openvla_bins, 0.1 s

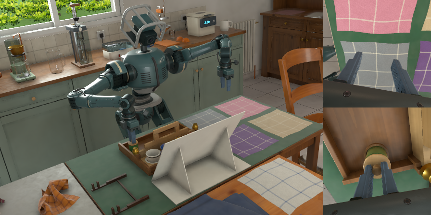R -145 162 1667, 9 91 40, 51 30 -80, 16. L 375 -118 1957, 9 91 42, 34 36 -87, 54. Base. Camera 901, -9 -91 -41

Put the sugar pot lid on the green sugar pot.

128 129 128 128 128 128 30 128 128 128 128 128 128 125 128 128 128
